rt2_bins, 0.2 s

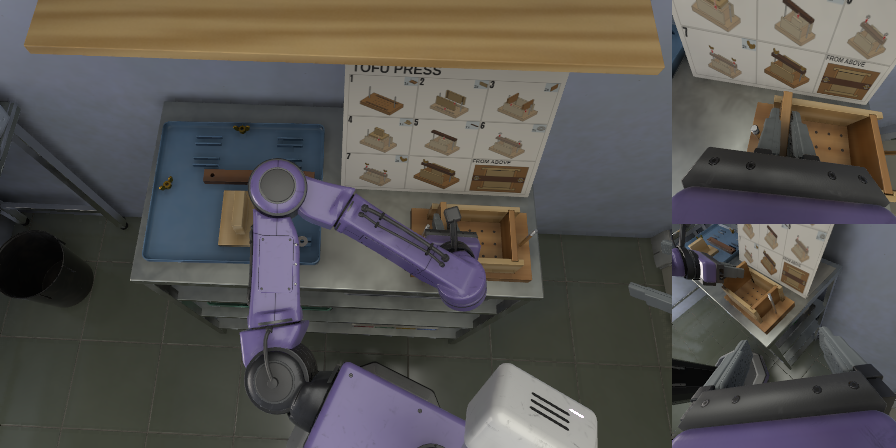R 506 -238 208, 22 73 -64, 96 -29 0, 94. L 472 115 99, 69 30 -66, 39 -92 -2, 15. Base. Camera 64 145 1048, 31 16 -94, 44 -90 -1

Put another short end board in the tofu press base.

0 128 128 128 128 128 128 0 128 128 115 129 127 127 255 128 128 128
